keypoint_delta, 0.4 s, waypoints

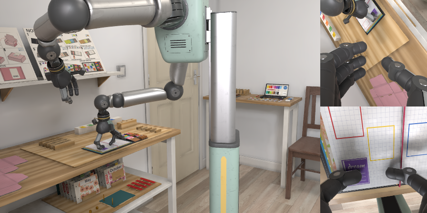R -281 478 1486, 1 99 13, 62 -11 77, 32, tips 0 -26 128, 23 102 129, 0 24 131, -23 102 129. L -368 180 1230, 7 79 61, 5 60 -80, 22, tips 0 21 145, 23 -19 146, 0 -19 146, -23 -19 147. Base. Camera 1300, -1 19 98, 100 3 0

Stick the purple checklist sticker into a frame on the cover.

R499496507498500497505499504t500497502i500500500m500502499r500500501 L500500501500503497499498504t500499500i500500500m500499500r500500500 B500500500
